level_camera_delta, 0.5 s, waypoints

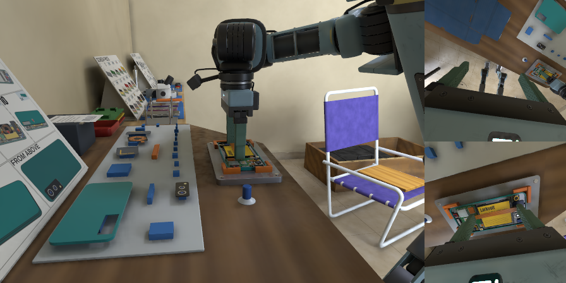R 47 196 606, 0 100 0, -10 0 99, 90. L 93 -58 236, 0 100 0, -35 0 94, 110. Base. Camera 226, 0 30 96, 100 1 0

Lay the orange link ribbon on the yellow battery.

R500500500500500500515 L500500500500500500500 B500500500
